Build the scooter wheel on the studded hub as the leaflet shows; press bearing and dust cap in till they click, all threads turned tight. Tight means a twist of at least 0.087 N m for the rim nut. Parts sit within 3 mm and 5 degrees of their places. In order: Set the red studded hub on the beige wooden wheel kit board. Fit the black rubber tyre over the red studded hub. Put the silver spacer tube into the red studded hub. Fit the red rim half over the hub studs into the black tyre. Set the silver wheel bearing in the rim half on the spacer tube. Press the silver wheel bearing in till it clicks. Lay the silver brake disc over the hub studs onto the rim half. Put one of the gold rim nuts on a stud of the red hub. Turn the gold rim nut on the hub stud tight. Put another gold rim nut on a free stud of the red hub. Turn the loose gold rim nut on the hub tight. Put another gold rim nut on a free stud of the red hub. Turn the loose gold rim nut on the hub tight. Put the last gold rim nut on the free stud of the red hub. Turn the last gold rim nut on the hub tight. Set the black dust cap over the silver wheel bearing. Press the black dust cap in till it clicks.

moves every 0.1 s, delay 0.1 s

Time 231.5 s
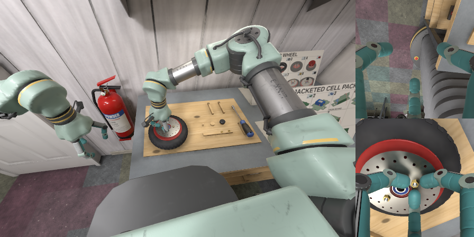C549 R482621342500600500454500589016t500484633i514509633m486508633e547533337 L422603309500600500570500571070t500543647i537479647m463479647e366543266 E487549

R502498499500492500500i495497500m505498500
R502498499500489500500t500505500m505498500
R501499499500490500500t500505500i495497500m505497500
R501499499500499500500t500503500i499499500m505497500
R501499499500512500500t500500499i500499499m505497500
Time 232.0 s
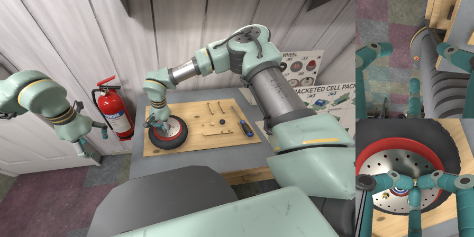C549 R482621342500600500446500584006t500490633i510506634m491505633e547533337 L422603309500600501570500571070t500543647i537479647m463479647e366543266 E487549

R501500500500534500500t500503497i496497496m503498497
R501501499500554500500t500505496i493496495m504497495
R501500499500570500500i493497496
R501500499500578500500i493496496m505497496
R501500500500581500500m506497495
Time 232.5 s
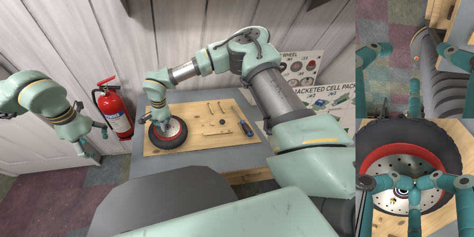C549 R482621342500600500484500599004t500490633i509506633m492504633e547534337 L422603309500600501570500571070t500543647i537479647m463479647e366543266 E487549

R501500500500581501500t500506497i492495495m507496495e505516503
R502500500500581501500t500507496i492494494m508496494
R502500500501582500500
R502500500500582500500t500508495i491494493m510495492
R502500500500582500500i490493493
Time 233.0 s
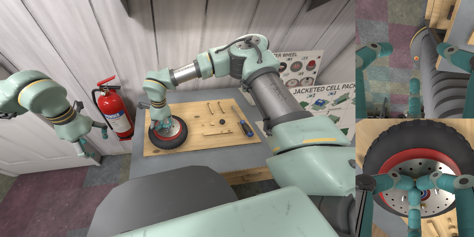C549 R482621342500600500577500564004t500490633i509506633m492504633e549538338 L422603309500600501570500571070t500543647i537479647m463479647e366543267 E487549

R502500500500582500500t500509494i489493492m511494491
R502500500500582500500
R502500500500582500500t500510493i488492490m513494489
R502500500500582500500
R502500500500582500500t500511492i487491489m514493488
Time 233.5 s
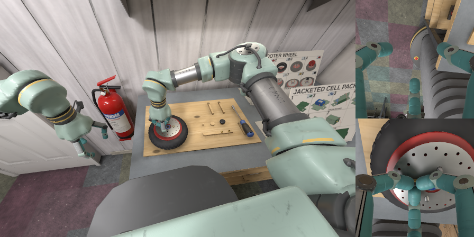C549 R482621342500600500594500465004t500490633i509506633m492504633e550543339 L422603309500600501570500571070t500543647i537479647m463479647e366543266 E487549

R502500500500582500500
R503500500500581500500
R503500500500581500500
R503500500500581500500
R503500500500582500500
